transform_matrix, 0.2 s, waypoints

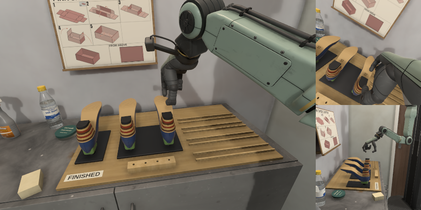R 540 47 221, 6 13 -99, 93 -37 1, 33, tips 21 20 134, 21 92 135, 8 52 84, -14 49 76. Base. Camera 144 282 423, 80 -41 -43, -47 -88 -5
matrix: 0.363 0.930 0.062 0.540 0.920 -0.368 0.133 0.047 0.146 0.009 -0.989 0.221; gripper: 0.033; thumb: 0.021 0.020 0.134; index: 0.021 0.092 0.135; middle: 0.008 0.052 0.084; ring: -0.014 0.049 0.076
base: 0.000 0.000 0.000

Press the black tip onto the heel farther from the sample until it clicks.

matrix: 0.362 0.931 0.056 0.514 0.921 -0.366 0.133 0.056 0.144 0.003 -0.990 0.248; gripper: 0.037; thumb: 0.018 0.017 0.140; index: 0.020 0.095 0.141; middle: 0.008 0.053 0.089; ring: -0.014 0.049 0.079
